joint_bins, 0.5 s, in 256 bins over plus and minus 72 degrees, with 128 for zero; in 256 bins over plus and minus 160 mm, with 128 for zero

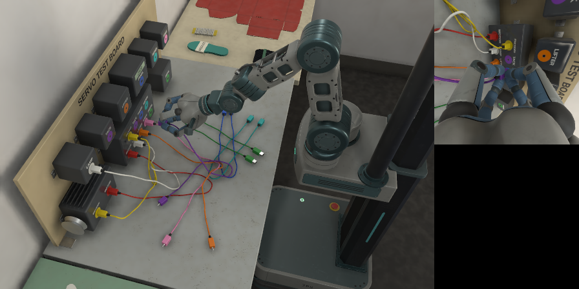R joints -74 76 9 135 -2 -19 44, 594 153 992, 82 0 -57, 40 -71 58, 7, tips 0 -18 156, 8 0 152, 0 8 152, -20 0 158. Torso joints 585. Base. Camera 223 992 1932, 15 -63 -76, -97 -24 1

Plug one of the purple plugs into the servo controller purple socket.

137 119 154 114 129 112 130 0 128 128 128 128 128 128 128 128 128 128 128 128 128 128 128 128
